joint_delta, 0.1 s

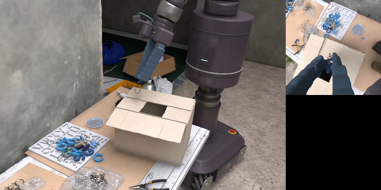R joints -37 10 37 25 71 -16 101, 616 71 287, 39 -10 -91, -52 -84 -13, 24. Torso joints 110. Camera 1238 695 689, -63 -61 -48, -72 69 5

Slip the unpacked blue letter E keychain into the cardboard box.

R406504500474595488534492
